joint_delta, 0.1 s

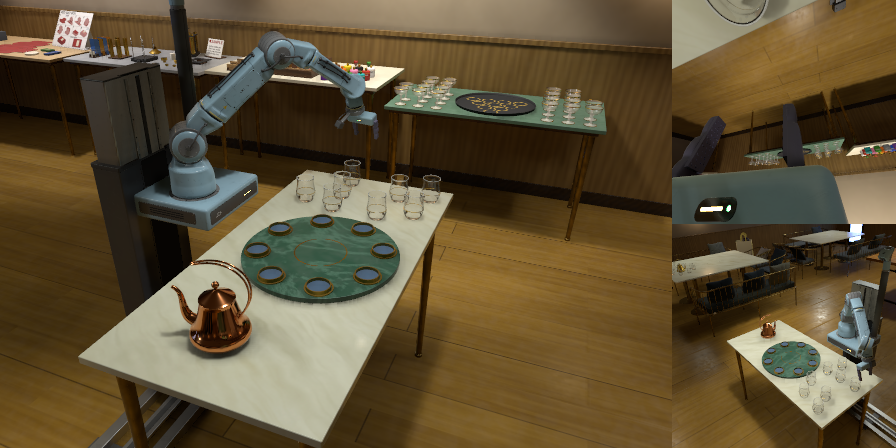R joints -39 43 14 82 -10 49 -49, 462 494 185, 1 30 -95, -99 12 3, 72. Torso joints 485. Base. Camera 1139 -1338 827, -34 81 -47, 92 39 0

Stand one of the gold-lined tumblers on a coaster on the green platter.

R463501445546467517558500
